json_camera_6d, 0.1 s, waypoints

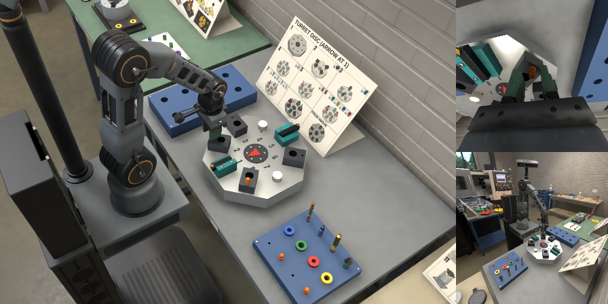R -50 -66 1343, -1 63 78, -52 -67 53, 30. Base. Camera 1153, 2 -62 -78
{"arm": {"position": [-0.050, -0.066, 1.343], "rotation": [-0.855, 0.397, -0.333, -0.519, -0.671, 0.530], "gripper": 0.030}, "base": [0.000, 0.000, 0.000]}

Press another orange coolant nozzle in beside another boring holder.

{"arm": {"position": [-0.041, -0.075, 1.310], "rotation": [-0.850, 0.403, -0.339, -0.527, -0.671, 0.522], "gripper": 0.030}, "base": [0.000, 0.000, 0.000]}
